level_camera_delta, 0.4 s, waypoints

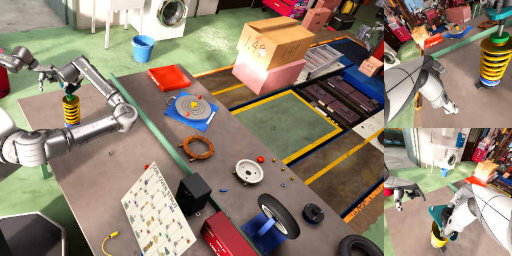R -434 1043 1277, -35 93 13, 36 0 93, 21, tips 15 24 122, 18 74 124, 7 49 67, -11 47 60. L -571 1165 1388, 16 97 -21, -79 0 -62, 65, tips 10 4 134, 16 -106 135, 7 -47 80, -11 -43 71. Base. Camera 2171, 15 68 72, 98 -21 0

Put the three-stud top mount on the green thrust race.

R501524499500500500485t501514497i502487495m500500500r500499500 L500500500500500500500t500501500i500499500m500500500r500500499 B500500500
